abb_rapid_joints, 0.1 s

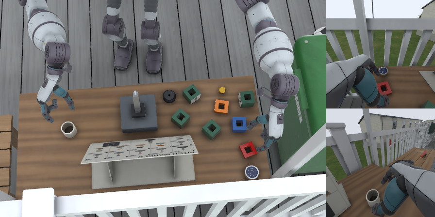R joints 37 26 -25 117 -2 -76 92, 721 -159 107, 43 41 -81, 68 -73 0, 48, tips 22 11 154, 21 105 154, 9 54 93. L joints 32 45 14 83 60 -59 19, 715 634 98, 22 -46 -86, -89 -46 2, 48, tips 22 -11 153, 22 -104 155, 9 -55 93. Torso joints 462. Camera 1290 356 1804, -35 -6 -93, -14 99 -1
T_ROB_R: MoveAbsJ [36.7,26.0,-25.1,117.0,-2.2,-76.2,92.3], vmax, fine, tool0;
T_ROB_R: g_MoveTo 48.3;
T_ROB_R: Set_thumb [21.8,11.0,153.5];
T_ROB_R: Set_index [21.4,105.0,154.4];
T_ROB_R: Set_middle [8.8,54.4,92.8];
T_ROB_L: MoveAbsJ [31.6,45.2,14.3,82.6,60.5,-59.1,19.1], vmax, fine, tool0;
T_ROB_L: g_MoveTo 47.5;
T_ROB_L: Set_thumb [21.5,-11.5,153.4];
T_ROB_L: Set_index [21.6,-104.3,154.7];
T_ROB_L: Set_middle [8.8,-54.5,93.3];
Set_torso [462.5];

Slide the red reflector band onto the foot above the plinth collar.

T_ROB_R: MoveAbsJ [36.6,26.0,-25.1,117.1,-2.2,-76.1,92.3], vmax, fine, tool0;
T_ROB_R: Set_thumb [21.8,10.8,153.0];
T_ROB_R: Set_index [21.3,104.5,154.4];
T_ROB_R: Set_middle [8.8,54.5,93.2];
T_ROB_L: MoveAbsJ [33.0,45.5,13.8,79.0,60.2,-57.9,17.4], vmax, fine, tool0;
T_ROB_L: g_MoveTo 47.6;
T_ROB_L: Set_thumb [21.4,-12.2,153.4];
T_ROB_L: Set_index [21.6,-104.5,154.7];
T_ROB_L: Set_middle [8.8,-54.5,93.6];
